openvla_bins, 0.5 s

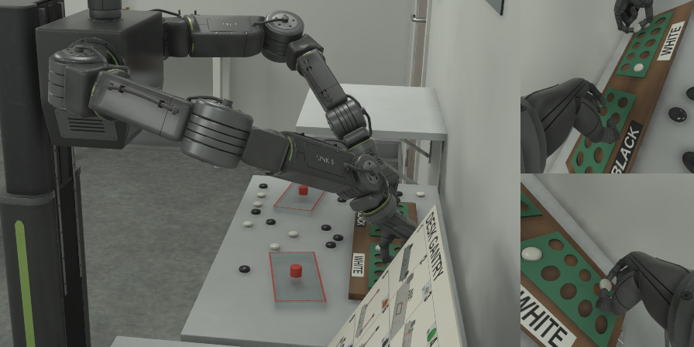R 261 168 1444, -2 94 34, 100 1 3, 9, tips 14 24 90, 15 53 92, 5 37 53, -8 35 47, -18 35 43. L 246 78 1654, -1 94 34, -77 -22 59, 17, tips 13 -18 90, 14 -60 91, 5 -37 61, -8 -33 53, -18 -34 48. Base. Camera 1456, 1 -94 -33

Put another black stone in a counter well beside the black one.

128 128 128 128 128 128 0 128 128 128 128 128 128 128 128 128 128 128 128 128 128 128 65 155 92 129 176 145 54 128 128 128 128 128 128 128 128 129 128 128 129 128 129 130 128 128 128
